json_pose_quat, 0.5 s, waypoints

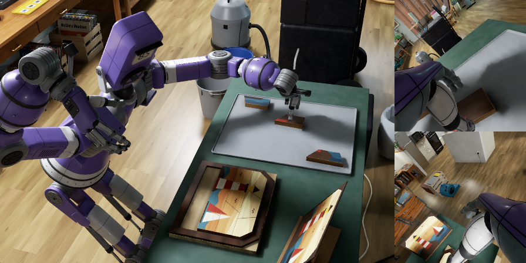R 326 -423 503, 62 53 -57, 40 -85 -35, 96, tips 15 -12 123, 21 106 124, 4 106 125, -13 107 122. L 629 368 63, 0 2 -100, -7 -100 -1, 66, tips 15 -6 125, 24 -87 125, 6 -87 125, -10 -41 66. Base. Camera 793 -1246 1151, -26 76 -59, 95 30 -4
{"right": {"position": [0.326, -0.423, 0.503], "rotation": [0.251, -0.879, -0.117, -0.388], "gripper": 0.096, "thumb": [0.015, -0.012, 0.123], "index": [0.021, 0.106, 0.124], "middle": [0.004, 0.106, 0.125], "ring": [-0.013, 0.107, 0.122]}, "left": {"position": [0.629, 0.368, 0.063], "rotation": [0.008, -0.999, 0.034, 0.001], "gripper": 0.066, "thumb": [0.015, -0.006, 0.125], "index": [0.024, -0.087, 0.125], "middle": [0.006, -0.087, 0.125], "ring": [-0.010, -0.041, 0.066]}, "base": [0.000, 0.000, 0.000]}

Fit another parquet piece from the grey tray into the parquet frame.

{"left": {"position": [0.627, 0.369, 0.030], "gripper": 0.052, "thumb": [0.015, -0.013, 0.125], "index": [0.024, -0.079, 0.125], "middle": [0.006, -0.079, 0.125]}}
